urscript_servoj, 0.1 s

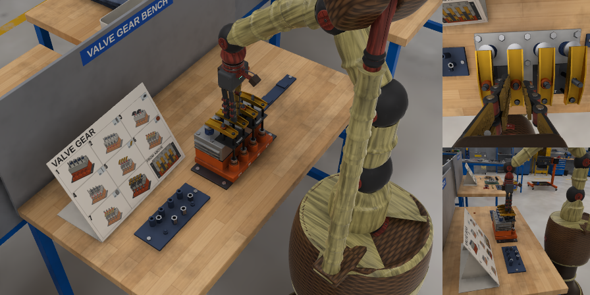R joints 1 0 29 102 1 49 -10, 516 -3 222, -1 1 -100, 16 -99 -1, 21. Torso joints 190. Base. Camera -424 941 1451, 50 -47 -72, -70 -71 -2
servoj([0.0113, 0.0005, 0.4997, 1.7863, 0.0092, 0.8568, -0.1745])
rq_move(215)
set_torso([0.190])
set_base([0.000, 0.000, 0.0000])

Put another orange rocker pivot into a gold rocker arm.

servoj([0.0104, 0.0014, 0.4991, 1.7847, 0.0082, 0.8579, -0.1730])
rq_move(192)
set_base([0.000, 0.000, -0.0001])
